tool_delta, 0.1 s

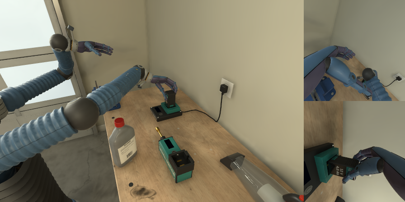R 81 509 878, 51 65 -56, 79 -11 60, 54, tips 15 7 145, 23 77 143, 6 75 143, -11 75 138. L -274 247 943, 90 36 -23, -21 -10 -97, 116, tips 15 27 139, 23 -111 142, 6 -111 142, -11 -111 137. Camera 636, -3 53 85, 100 5 0

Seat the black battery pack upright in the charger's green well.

R498501501500500500485t501527501i499478494m500490497r500493498 L500500500500500500500
